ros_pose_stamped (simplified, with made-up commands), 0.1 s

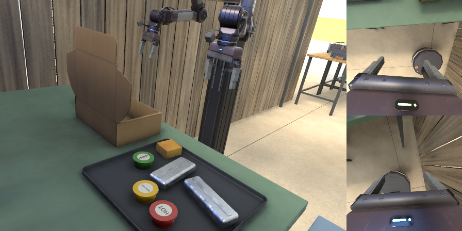R 332 -204 151, 26 0 -97, 0 -100 0, 110. L 416 452 194, 0 0 -100, 0 -100 0, 110. Base. Camera 1071 1052 408, -57 -73 -39, -81 58 11
right_pose: {position: {x: 0.3316, y: -0.2042, z: 0.1506}, orientation: {x: -0.991, y: 0.000, z: -0.131, w: 0.001}}
right_gripper: {position: 0.1100}
left_pose: {position: {x: 0.4158, y: 0.4516, z: 0.1938}, orientation: {x: 1.000, y: 0.000, z: -0.001, w: 0.001}}
left_gripper: {position: 0.1100}
base: {forward: 0.0000, left: 0.0000, turn_left: 0.000}

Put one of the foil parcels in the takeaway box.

right_pose: {position: {x: 0.3318, y: -0.2051, z: 0.1502}, orientation: {x: -0.991, y: 0.001, z: -0.131, w: 0.001}}
left_pose: {position: {x: 0.4157, y: 0.4509, z: 0.1942}, orientation: {x: 1.000, y: 0.000, z: 0.000, w: 0.000}}
base: {forward: 0.0005, left: 0.0016, turn_left: -0.001}
